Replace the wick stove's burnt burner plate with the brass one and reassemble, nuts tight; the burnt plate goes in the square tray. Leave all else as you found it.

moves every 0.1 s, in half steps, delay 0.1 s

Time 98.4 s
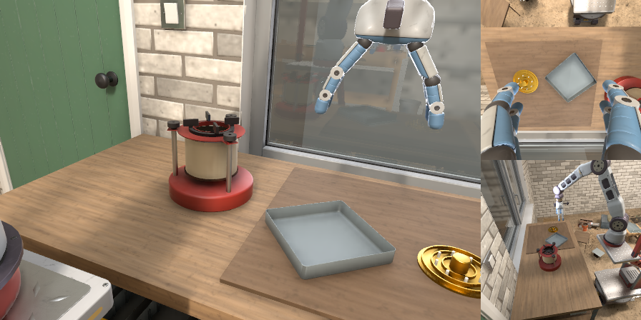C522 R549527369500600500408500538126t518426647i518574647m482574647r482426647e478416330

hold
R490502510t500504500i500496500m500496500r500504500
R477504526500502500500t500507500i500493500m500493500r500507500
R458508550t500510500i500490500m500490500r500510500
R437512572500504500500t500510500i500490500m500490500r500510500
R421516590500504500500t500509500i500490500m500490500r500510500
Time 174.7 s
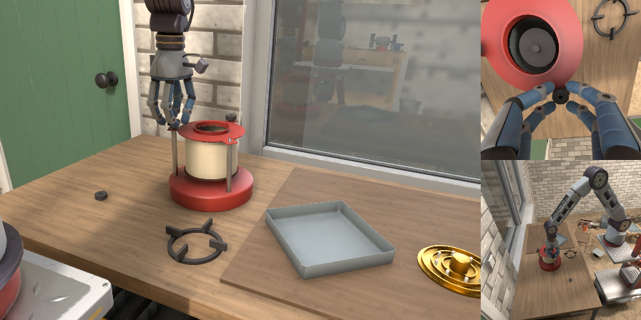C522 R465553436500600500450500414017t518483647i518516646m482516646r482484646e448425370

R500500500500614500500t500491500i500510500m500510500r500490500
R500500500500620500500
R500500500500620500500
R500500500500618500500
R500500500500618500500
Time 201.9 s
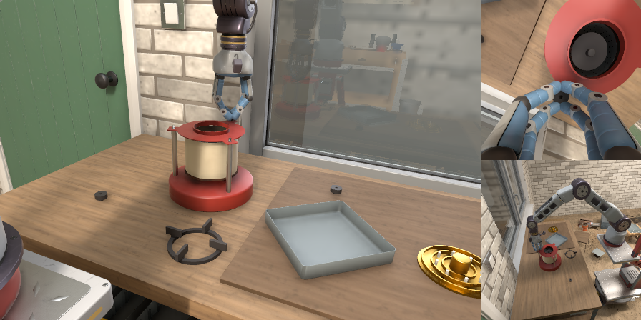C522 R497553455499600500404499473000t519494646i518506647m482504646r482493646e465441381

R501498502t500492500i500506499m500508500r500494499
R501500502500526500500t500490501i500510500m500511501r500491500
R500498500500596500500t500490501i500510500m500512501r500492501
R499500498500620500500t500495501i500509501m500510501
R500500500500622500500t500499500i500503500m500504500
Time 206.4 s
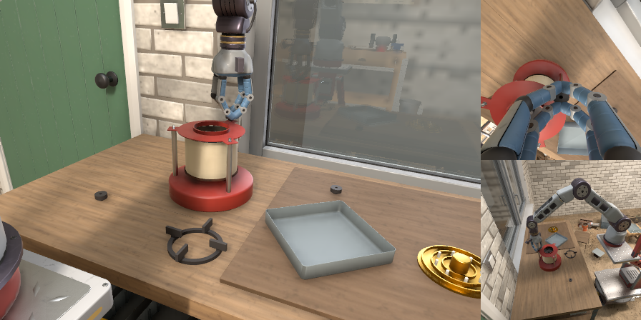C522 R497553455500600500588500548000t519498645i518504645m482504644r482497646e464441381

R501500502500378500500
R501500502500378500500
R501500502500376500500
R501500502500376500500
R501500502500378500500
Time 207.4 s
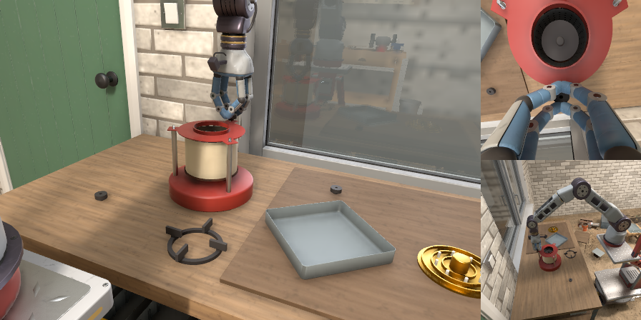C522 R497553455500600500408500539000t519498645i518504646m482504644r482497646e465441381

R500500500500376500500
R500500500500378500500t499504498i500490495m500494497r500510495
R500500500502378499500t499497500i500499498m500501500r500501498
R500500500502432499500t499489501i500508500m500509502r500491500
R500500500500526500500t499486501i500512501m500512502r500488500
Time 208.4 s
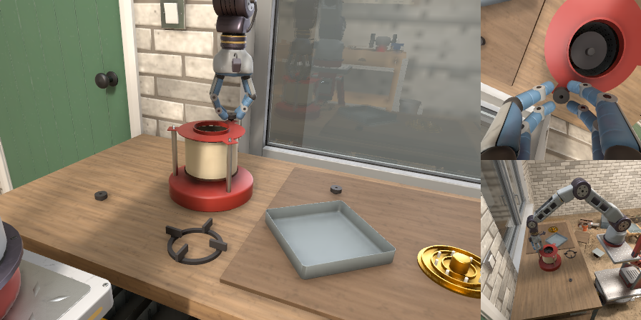C522 R497553455500600500400500498020t518483647i518518647m482517647r482482647e464441381

R500500500501622502500
R500500500501622502500
R500500500500622503500
R500500500498622501500
R500500500500622500500
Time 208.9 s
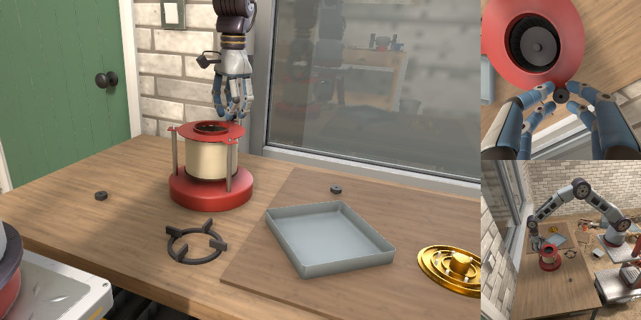C522 R497553455500600500454500589017t518484647i518516647m482516647r482484647e464441381

R500500500500622500500
R500500500500624500500
R500500500500624500500
R500500500501622502500
R500500500501622502500
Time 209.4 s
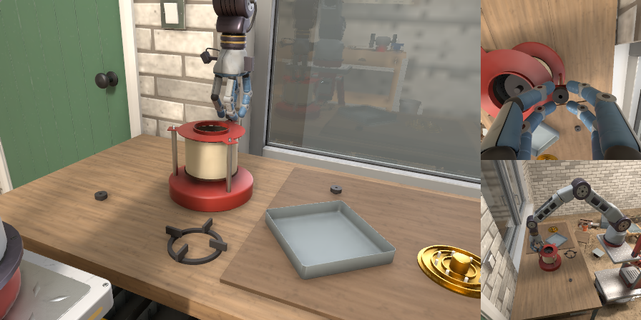C522 R497553455500600500561500579017t518484647i518516647m482516647r482484647e464441381

R500500500500622500500
R500500500500622500500
R500500500500622500500
R500500500500622500500
R500500500500622500500
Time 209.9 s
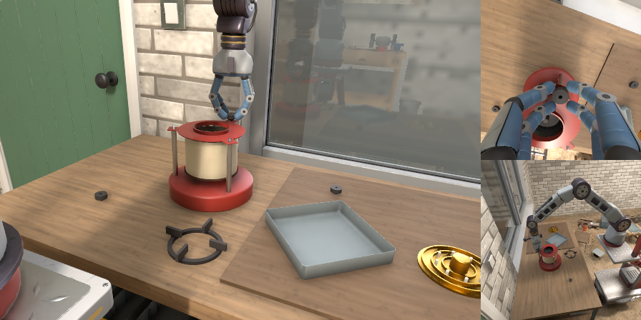C522 R497553455500600500598500480017t518484647i518516647m482516647r482484647e464441381

R500500500500622500500t500503500i500496500m500496500r500504500
R500500500501622502500t500505500i500494500m500494500r500505500
R500500500501622502500r500505500
R500500500500622500500t500505500i500494500m500494500r500506500
Rt500505500i500494500m500494500r500506500
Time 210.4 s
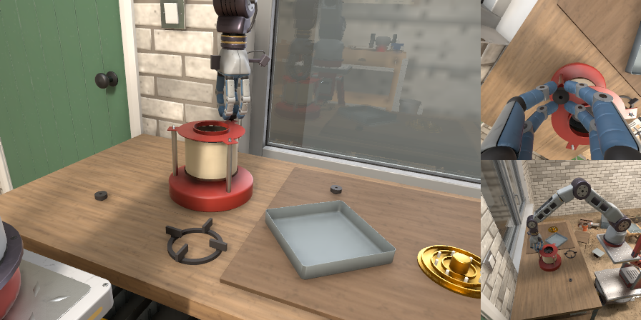C522 R497553455500600500525500403008t518488647i518512647m482512647r482488647e465441381

R500500500500474500500t500505500i500494500m500499500r500506500
R500500500500404500500t500505500i500495499m500501499r500505499
R500500500500380500500t500502499i500495498m500494498r500505498
R500500500500378500500t500506497i500489495m500488496r500511495
R502500499500378500500t500509496i500484493m500483494r500515493
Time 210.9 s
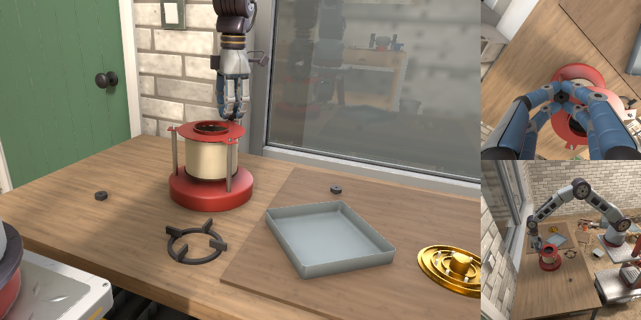C522 R497553455500600500548500412000t518494647i518507648m482509647r482493647e464441381

R500500500500376500500t500509496i500484493
R500500500502376499500i500485493m500486493r500515493
R500500500502378499500
R500498500499378498500
R500500500499378498500
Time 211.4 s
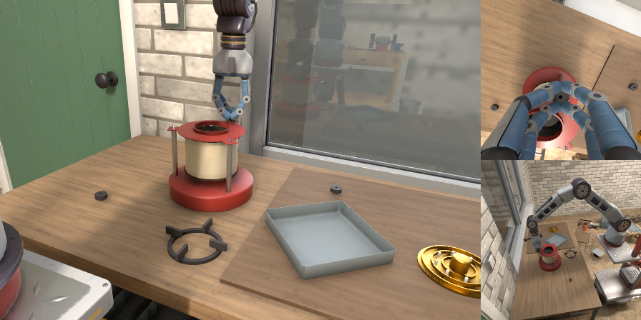C522 R497553455500600500600500505000t519494646i518506647m482505646r482493647e465441381

R500500500500378500500
R500500500500378500500
R500500500500376500500
R500500500500376500500
R500500500500378500500
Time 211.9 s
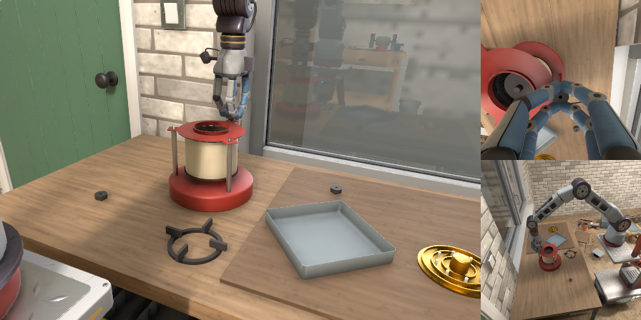C522 R497553455500600500539500592000t519494646i518506647m482505646r482493647e464441381

R500500500500378500500
R500500500500378500500
R500500500499378498500
R500500500500378497500
R500500500500378500500
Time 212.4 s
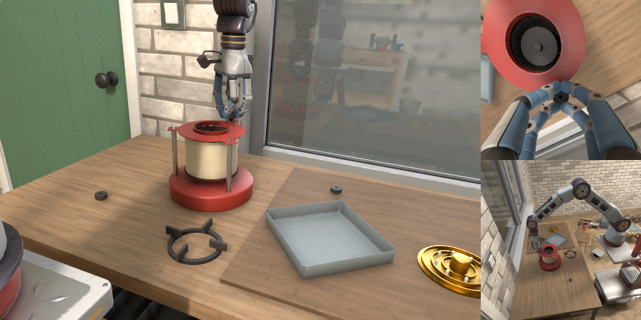C522 R497553455500600500434500575000t519494646i518506647m482505646r482493647e464441381

R502500499500378500500
R500500500500376500500
R500498500500376500500m500489495
R501500502500378500500t499505498i500490495m500491496r500510495
R500500500502378499500t499498499i500499498m500500499r500501498
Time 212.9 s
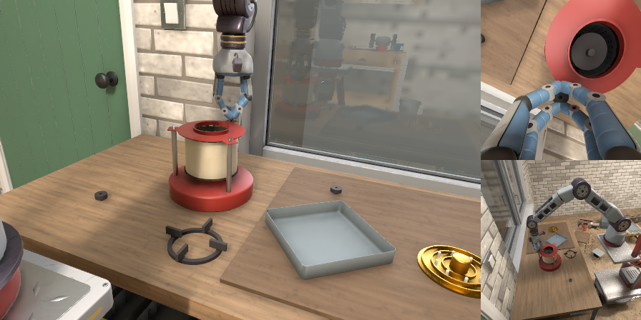C522 R497553455500600500404500473000t519496645i518503646m482502645r482496646e465441381

R500500500502404499500t499491501i500509500m500510501r500491500
R500498500500452500500t499488501i500512501m500514502r500488501
Rt499488501i500513501m500515502r500487501
Rt500494501i500511501m500511501r500492501
Rt500499500i500504500m500503500r500497500
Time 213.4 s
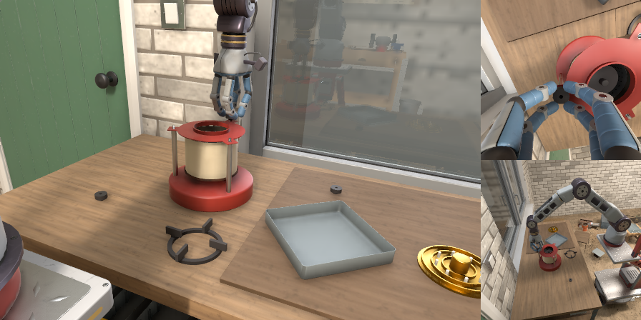C522 R497553455499600500441500419013t518485646i518513647m482514647r482486646e465441381

Ri500499500
Ri500498500m500498500r500501500
R502502499
hold
hold
hold
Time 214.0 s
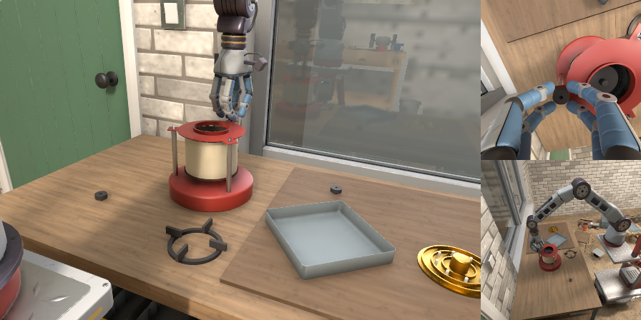C522 R497553455499600500440500420017t518484646i518516647m482516647r482484646e465441381

R500500500500522500500t500496500i500503500m500504500r500496500
R500502500500546500500t500493500i500507500m500507500r500493500
R500502500500556500500t500491500i500509500m500510500r500490500
R500500500500558500500m500507500
R500500500500558500500
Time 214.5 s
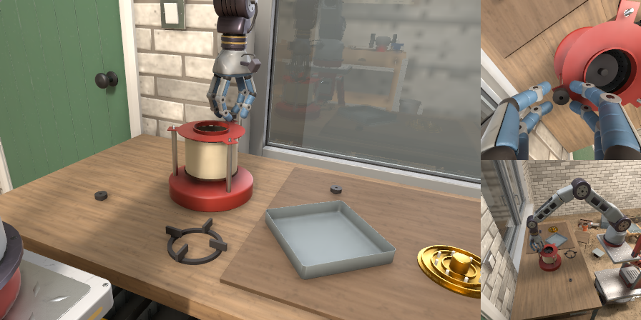C522 R497553455500600500418500442031t518476646i518523647m482523647r482477646e465441381

R498500501500556500500i500502500
R499500506500556500500
R499500511500556500500
R501500514500556500500
R504500515500556500500
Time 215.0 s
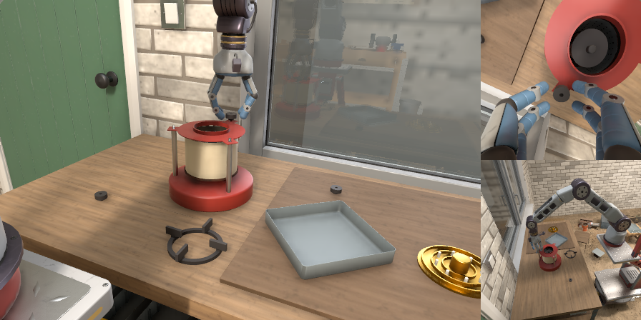C522 R497553457500600500400500491036t518474646i518526647m482526647r482474647e465442381

R507500515500558500500
R507502512498554501500t500501500i500498500m500498500r500502500
R505500506500532500500t500505500i500494500m500494500r500505500
R503500500500512500500t500508500i500491500m500491500r500508500
R500500500t500510500m500493500r500511500
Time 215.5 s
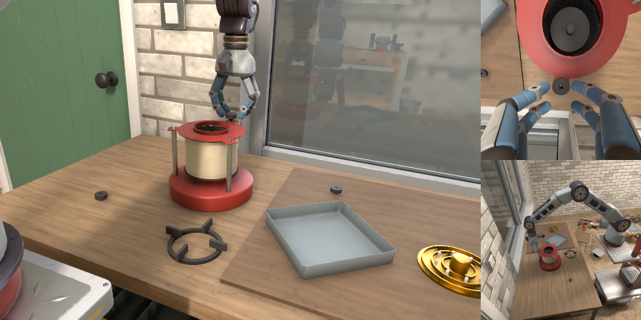C522 R498553459500600500405500532030t518477646i518523647m482523647r482476647e465445384

Rt500505500i500494500m500494500r500505500
Rt500499500i500499500m500495500r500505500
Rt500503499i500494498m500496499r500502499
Rt500507497i500489496m500492497r500507497
Rt500512496i500484494m500489495r500511495
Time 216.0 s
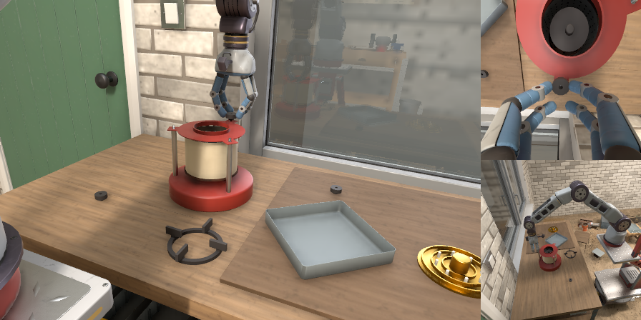C522 R498553459500600500405500532023t518481647i518519647m482514646r482485646e465445384

Rt500511496
R500500500500492500500
R493500501500456500500r500503499
R487500500500418500500
R484498500500398500500
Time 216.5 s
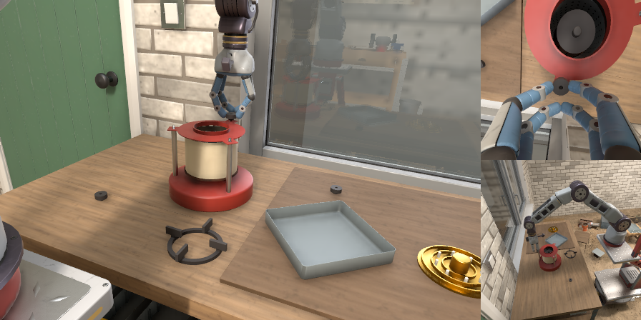C522 R498554459500600500401500511021t518482646i518519647m482506643r482493643e465445384

R485498497500392500500
R484496493502388499500
R485492491502392499500
R492482493500430500500
R497474497
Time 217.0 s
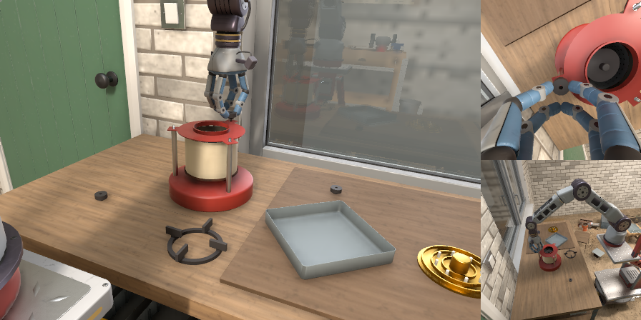C522 R494552458500600500434500425021t518482646i518519647m482506643r482493643e463442382

R502470499500496500500
R500470500
R500482500
hold
hold
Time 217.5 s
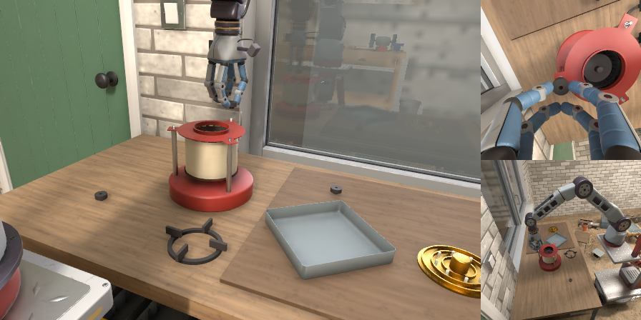C522 R493546458500600500438500422021t518482646i518519647m482506643r482493643e462439380

R481502505500506500500
R459504510500512500500
R427504518500522500500
R404506524500530500500
R385508529498534501500
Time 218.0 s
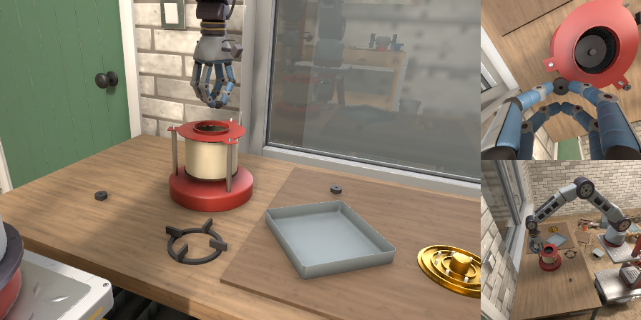C522 R482547461500600500429500430021t518482646i518519647m482506643r482493643e458438381

R380514530498536501500
R389528528500534500500
R404548524500530500500
R414572521501526502500
R417590521501526502500
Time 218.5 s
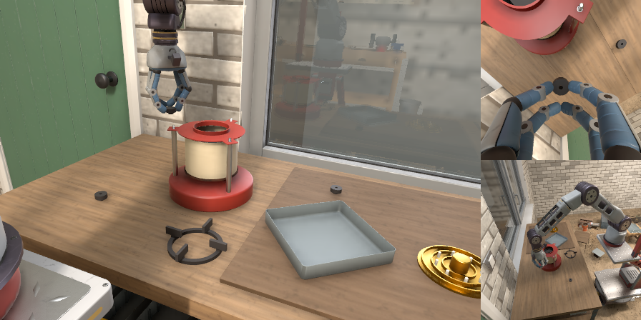C522 R454555468500600500411500454021t518482646i518519647m482506643r482493643e444442387

R420598519500526500500
R421598520500524500500
R421594520501524502500
R425594519501522502500
R447582514501516502500
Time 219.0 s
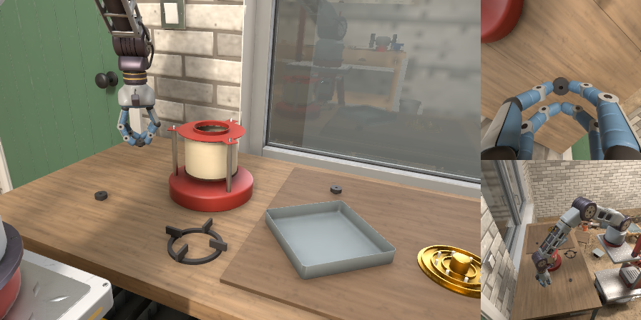C522 R433581473500600500403500476021t518482646i518519647m482506643r482493643e433457398

R472568507500508500500
R490546503
R496532501t500508497i500488496m500498499
R502514499501500502500t500503499i500496499m500499500r500501500
R502506499t500499500i500501500m500501500r500499500
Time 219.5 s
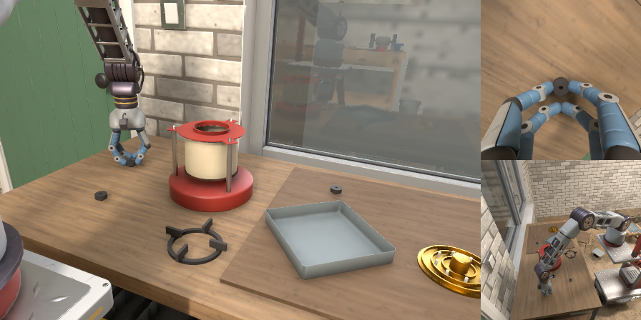C522 R427595475500600499402500481021t518482646i518519647m482506643r482493643e429469404

hold
Rt500499500i500501500m500501500r500499500
Rt500499500m500501500r500499500
Rt500497500i500503500m500503500r500497500
Rt500493500i500507500m500511502r500489502
Rt500495500i500505500m500514503r500487503
Ri500502500m500513503r500488503
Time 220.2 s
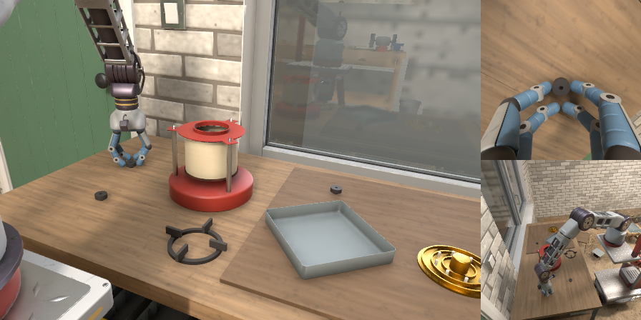C522 R427595474500600500402500481030t518477647i518523647m482511643r482489643e429469404

Rm500509502r500492502
Rr500495501
hold
hold
R500480500m500501500
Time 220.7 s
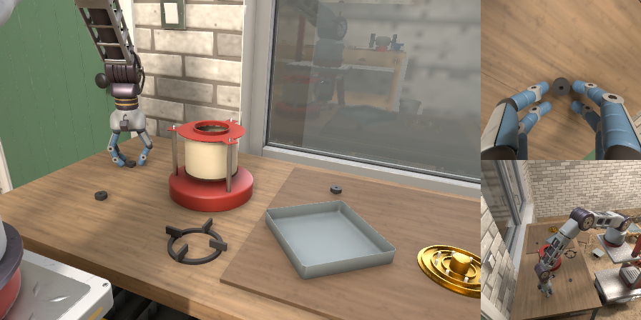C522 R427595474500600500402500481035t518474647i518526647m482524647r482476646e429469404

R502456499500502500500t500499500i500501499m500502500r500498500
R514426491500506500500t500495500i500505499m500506500r500494500
R527408483500510500500t500492500i500508500m500509500r500491500
R543396473500514500500t500490500i500511500m500511500r500489500
R552396466499518498500t500489500i500512500m500512500r500488500
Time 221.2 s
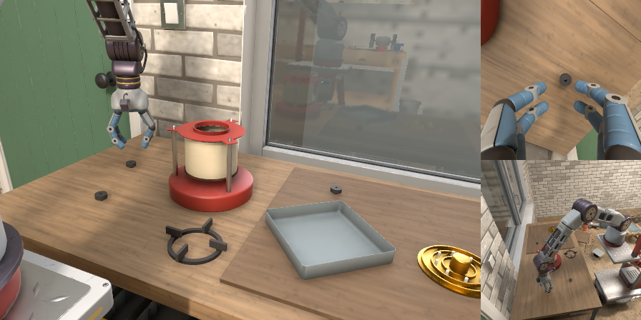C522 R431578472500600501401500486046t518469647i518531647m482531647r482469646e431458399

R560396459499520498500t500489500i500512500m500512500r500488500
R563398460498522501500t500488500i500512500m500512500r500488500
R572410455498524501500t500489500i500512500m500512500r500488500
R581424450500528500500t500490500i500510500m500510500r500490500
R591446441499530498500
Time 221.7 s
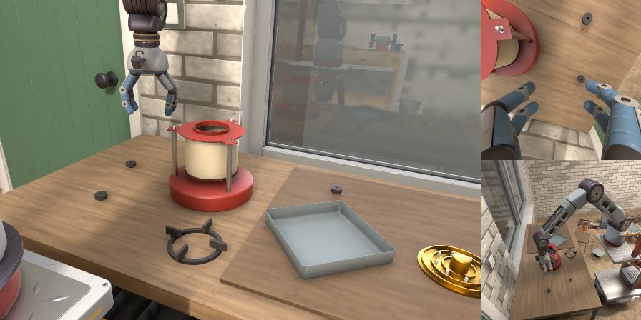C522 R448553461500600501400500507081t518451647i518548647m482548647r482452647e439438384

R599466438497534500500
R604486434498536501500
R604496434500536500500r500499500
R596500437499532498500
R585500446499528498500
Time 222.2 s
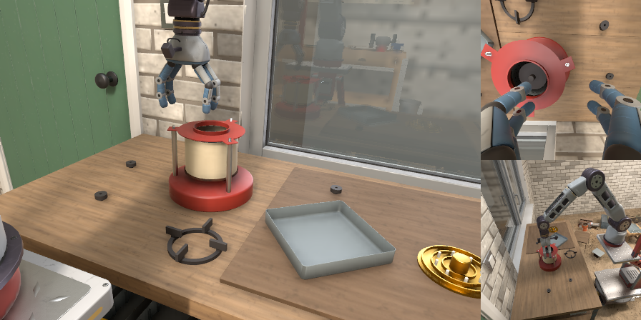C522 R475546444499600501407499538089t518447647i518552647m482552647r482447647e451427372

R561502461499522498500
R537504475499514498500
R515504490
R507500497500502500500
R500500500
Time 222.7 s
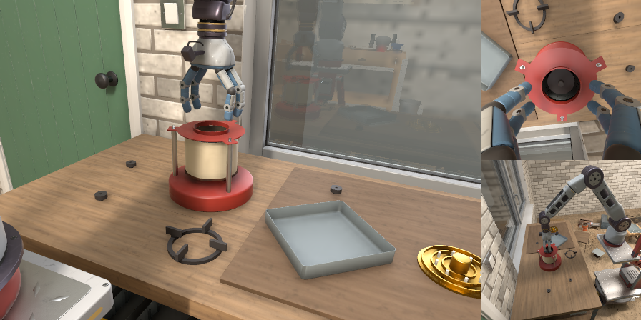C522 R486547437500600500414500550090t518447647i518552647m482552647r482447647e457426367

hold
hold
hold
hold
R498516501
R498534501
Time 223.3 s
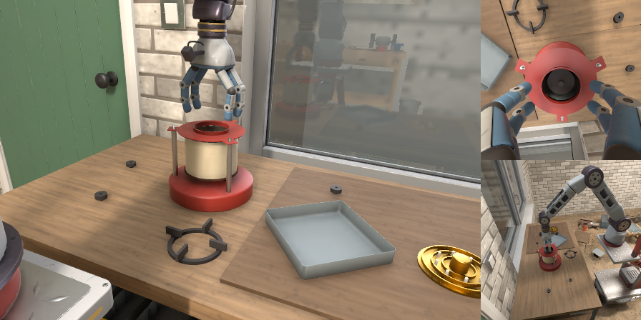C522 R486547437500600500414500550090t518447647i518552647m482552647r482447647e457426367

R498542501
R500536500
R500522500
hold
hold
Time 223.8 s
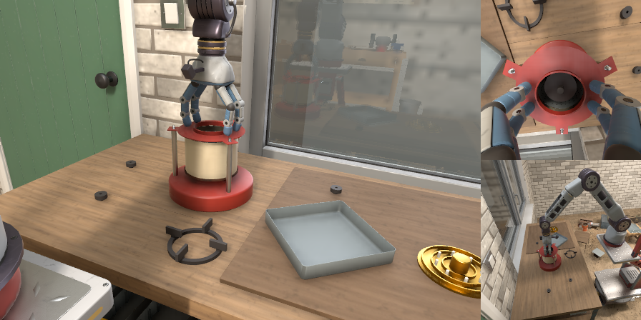C522 R486555437500600500414500550090t518447647i518552647m482552647r482447647e459429371

Rt500502500i500499500m500499500r500502500
Rt500506500i500496500m500496500r500505500
hold
Ri500495500m500495500r500505500
Ri500495500m500495500r500505500
Rt500501500i500495500m500495500r500505500
Rt500502500i500495500m500495500r500505500
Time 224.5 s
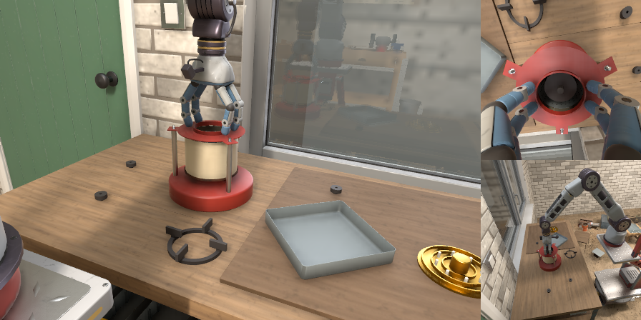C522 R486555437500600500414500550079t518453647i518547647m482547647r482453647e459429371

Rt500503500i500495500m500495500r500501500
Rt500503500i500500499m500500499
Rt500499500i500498500m500498500r500502500
Rt500509500i500485499m500485499r500516499
Rt500518498i500472496m500472496r500529496
Rt500525496i500464492m500464492r500537492
Rt500519497i500472494m500473494r500529494
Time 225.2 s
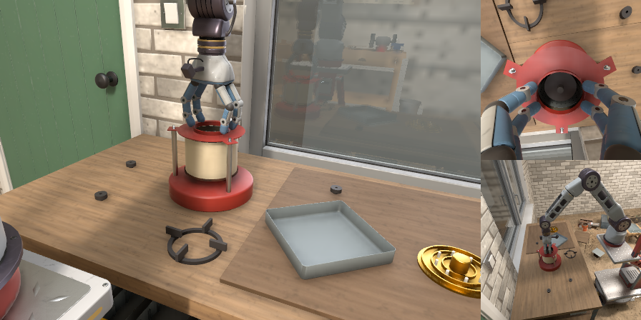C522 R486554437500600500414500550061t518461646i518538646m482537646r482460646e459429371

Rt500513498
Rt500514498i500474494m500475494r500528494
Rt500515497i500473493m500474493r500529493
R499506498t500516497i500472493m500473493r500530493
R499492498t500513497i500475494m500476494r500527494
R499476498t500512498i500477495m500478495r500525495
R500460500t500510499i500479496m500480496r500523496
R500458500t499509499i500480496m500481496r500522496
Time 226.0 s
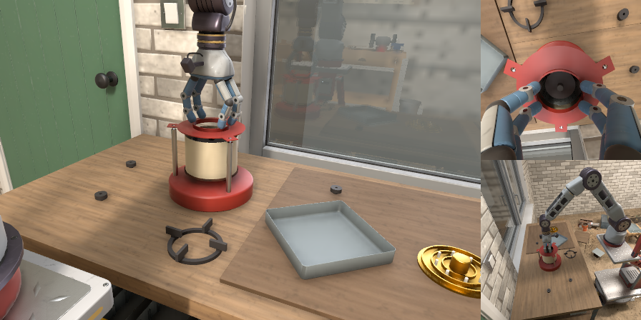C522 R486551437500600500414500550060t519462646i518538646m482537646r482460647e458428370

R500472500i500481497m500482497r500521496
Rt499508499i500482497m500483497
Ri500483497r500520497
hold
R501496502m500484497r500519497
R498480504i500484497
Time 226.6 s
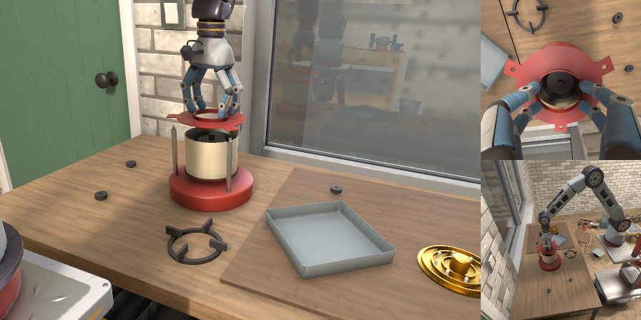C522 R486546437500600500414500550060t519461646i518537647m482537646r482459647e457426367

R493464513
R478464543m500485497
R465476575
R453490597
R449496608
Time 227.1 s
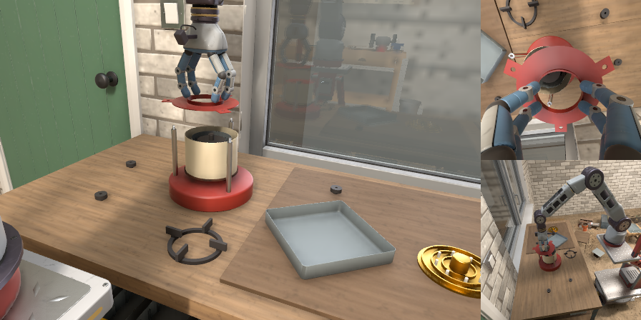C522 R481539448500600500414500550060t519461646i518538647m482537646r482459647e455427370

R447500615
R446504614
R447522610
R451546602
R464578576
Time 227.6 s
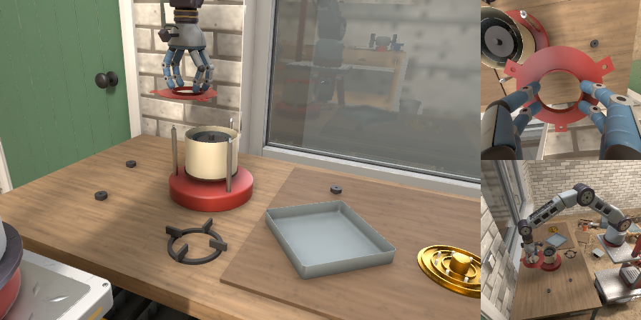C522 R467543478500600499414501550060t519461646i518538647m482537646r482459647e449444389

R476604550
R487620529
R493626516
R496626511
R498620510
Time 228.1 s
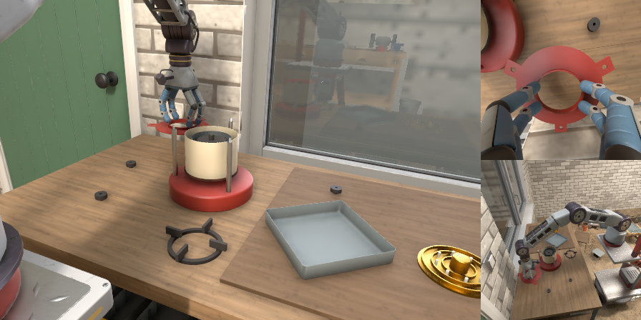C522 R461572488500600500414500550060t519461646i518538647m482537646r482459647e447468402

R498600507
R500574503
R498548501
R500530500t500507499
R500514500t500503500i500490499m500491499r500513499
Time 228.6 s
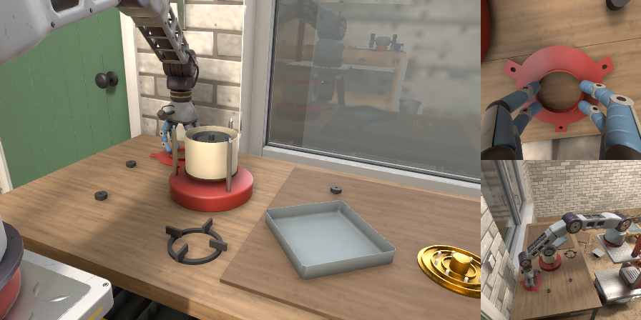C522 R461593489500600500414500550060t519461646i518538647m482537646r482459647e448484408

Rt499496500i500502500m500503500r500501500
Rt499491500i500510500m500511500r500494500
Rt499490500i500511500m500512500r500492500
Rt500491500i500511500r500491500
Rt500497500i500504500
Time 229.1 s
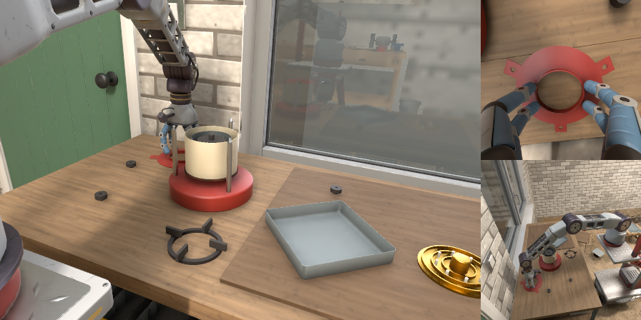C522 R461594489500600500414500550077t518453646i518546647m482546647r482454647e448485408

Rr500499500
Rt500501500
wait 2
R500480500
R502456499t500498500i500502500m500502500r500498500
R503424495t500495500i500505500m500506500r500495500
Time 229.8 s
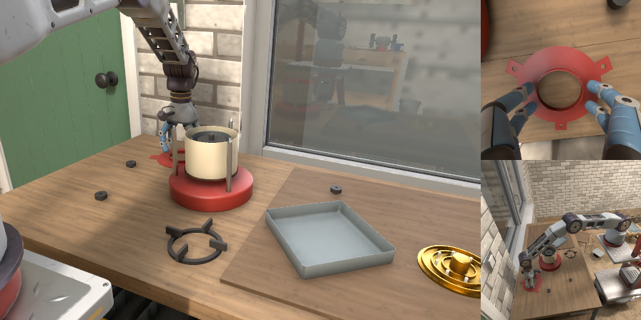C522 R461591489500600500414500550081t518451646i518548647m482548646r482451647e448484408

R506402488t500491500i500509500m500509500r500491500
R508382481t500489500i500511500m500511500r500489500
R511380476t500489500i500512500m500511500r500488500
R516380466t500489500i500512500m500512500r500489500
R522386457t500489500i500512500m500512500r500489500
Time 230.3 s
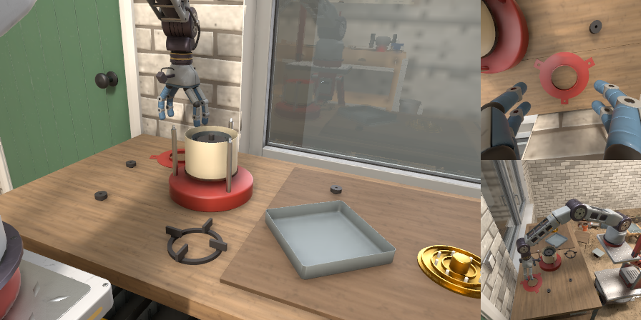C522 R463564485500600501414500550108t518438647i518562647m482561647r482438647e448464401

R531406436t500490500i500510500m500511500r500490500
R540432416m500506500
R551460397
R551484389r500499500
R553496385
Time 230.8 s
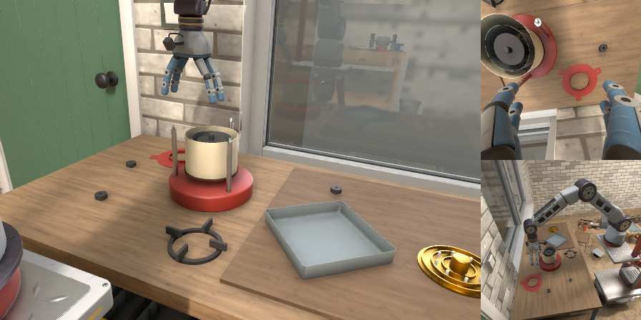C522 R473545464500600501414500550126t518426647i518574647m482574647r482426647e451440384

R553500387
R549510398
R540522419
R524532450
R511534478
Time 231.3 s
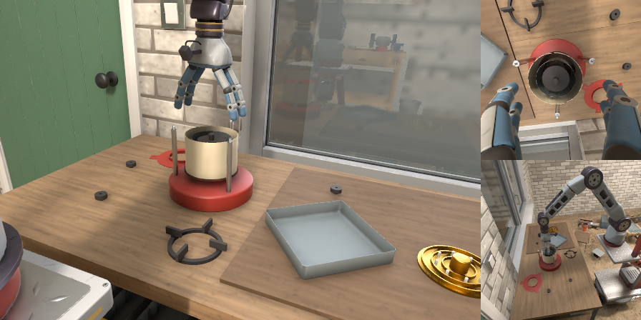C522 R485547438500600501414499550126t518426647i518574647m482574647r482425647e457427369

R503524495
hold
hold
hold
hold
R500514500
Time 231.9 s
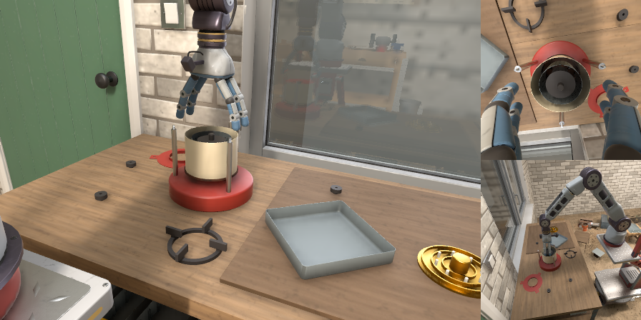C522 R486551437500600500414500550126t518426647i518574647m482574647r482425647e458428369

R500528500
R500542500
R499546498
R499542498
R500530500
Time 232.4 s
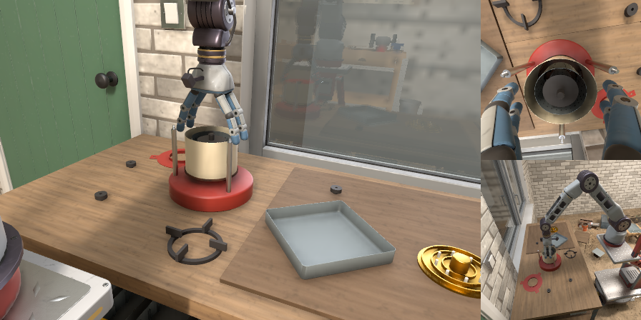C522 R486560436500600500414500550126t518426647i518574647m482574647r482425647e460431373

R500516500
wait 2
Rt500502500i500498500m500498500r500502500
Rt500505500i500495500m500495500r500506500
Rt500505500m500495500
Rt500505500i500496499m500495500
Rt500503500i500497499m500496500r500503499
